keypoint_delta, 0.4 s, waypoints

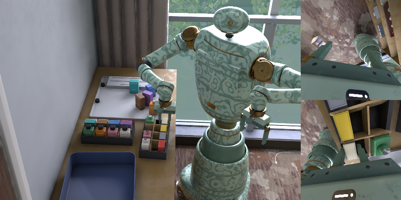R 74 1290 1652, 0 100 0, -99 0 11, 37. L 456 1135 1360, 0 100 0, -65 0 76, 110. Base. Camera 1352, 0 57 82, 100 0 0

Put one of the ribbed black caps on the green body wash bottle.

R500490500509500500491500500 L500500500 B500500500
